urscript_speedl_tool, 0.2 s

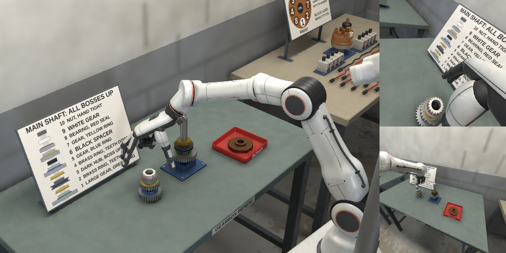R -128 1057 1411, -3 98 -19, -99 0 13, 136, tips 21 -15 175, 34 149 177, 9 148 178, -14 57 94, -30 56 84. Base. Camera 1202, 1 54 84, 100 -1 0

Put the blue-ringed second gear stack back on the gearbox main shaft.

speedl(in_tool([-0.018, -0.003, 0.084, 0.00, 0.00, 0.00]), a=5)
rq_move(18)
set_thumb([0.000, 0.063, 0.011])
set_index([0.000, -0.040, 0.004])
set_middle([0.000, -0.047, 0.000])
set_ring([0.000, 0.000, 0.000])
set_little([0.000, 0.000, 0.000])
set_base([0.000, 0.000, 0.00])
